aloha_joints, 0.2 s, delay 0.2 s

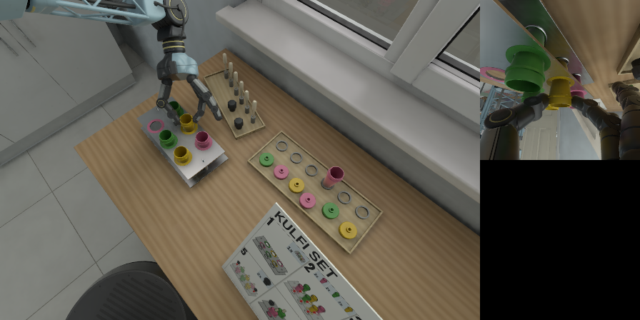R joints -25 79 -41 60 17 90 51, 743 -10 100, -61 -39 -69, 53 -85 1, 33, tips 0 -29 176, 30 95 176, 0 27 178, -30 97 176. Torso joints 625. Base. Camera 422 -352 689, 39 20 -90, 43 -90 -2
[-0.444, 1.384, -0.713, 1.056, 0.292, 1.566, 0.889, 0.21, 0.000, -0.029, 0.176, 0.030, 0.095, 0.176, 0.000, 0.027, 0.178, -0.030, 0.097, 0.176, 0.625, 0.000, 0.000, 0.000]

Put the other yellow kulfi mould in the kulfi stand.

[-0.440, 1.395, -0.707, 1.048, 0.296, 1.558, 0.893, 0.12, 0.000, -0.027, 0.175, 0.030, 0.094, 0.176, 0.000, 0.022, 0.177, -0.030, 0.097, 0.176, 0.624, 0.000, 0.000, 0.000]
